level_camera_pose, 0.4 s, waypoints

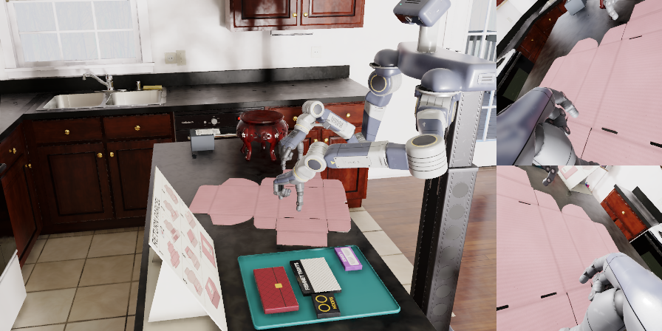R 156 671 1671, -6 100 -5, -76 -8 -64, 46, tips 15 4 125, 15 87 124, 6 44 74, -10 40 66, -22 39 60. L 123 672 1357, -5 100 6, 63 8 -77, 46, tips 16 -4 125, 15 -87 121, 6 -43 74, -10 -40 66, -21 -39 60. Base. Camera 750, -1 37 93, 100 2 0
R539668668494600495424492436046t500500500i500500500m500500500r500500500l500500500 L531668589495600506563508423046t500500500i500500500m500500500r500500500l500500500 B500500500

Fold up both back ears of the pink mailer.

R529671671495600494437492423030t501512482i502490484l501500500 L520671588496600507547508412031t500487482i501509487
